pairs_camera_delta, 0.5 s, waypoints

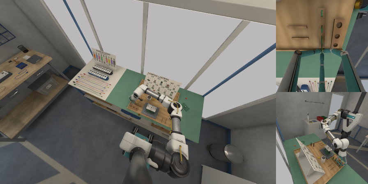R -73 112 1158, -25 36 90, -80 45 -40, 8, tips 0 -11 199, 9 6 199, -8 5 200. Base. Camera 1135, 0 -48 -88

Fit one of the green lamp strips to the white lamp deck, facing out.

position x=+0 y=+0 z=+0 grip=-8 thumb thumb_x=+0 thumb_y=+9 thumb_z=-3 index index_x=-10 index_y=-6 index_z=-3 middle middle_x=+11 middle_y=-6 middle_z=-4 | base forward=+0 left=+0 turn_left=+0.0
